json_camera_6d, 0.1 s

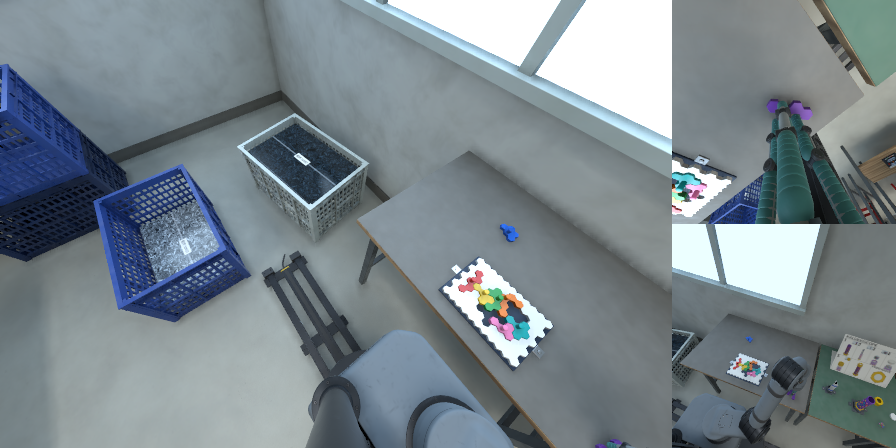R 607 492 494, -1 50 86, 51 74 -43, 22. Base. Camera 1503, 0 -51 -86
{"arm": {"position": [0.607, 0.492, 0.494], "rotation": [0.859, -0.441, 0.261, 0.512, 0.744, -0.429], "gripper": 0.022}, "base": [0.000, 0.000, 0.000]}

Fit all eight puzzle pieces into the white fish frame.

{"arm": {"position": [0.607, 0.492, 0.493], "rotation": [0.859, -0.441, 0.260, 0.512, 0.744, -0.429], "gripper": 0.000}, "base": [0.000, 0.000, 0.000]}
